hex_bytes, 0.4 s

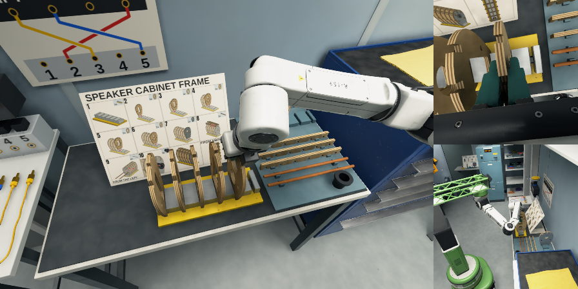R 51 434 332, -10 92 38, 97 1 24, 13. Base. Head -44 50. Camera 626, 0 77 64, 100 0 0

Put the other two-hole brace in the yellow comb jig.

8058028048008008009E8800800800800800
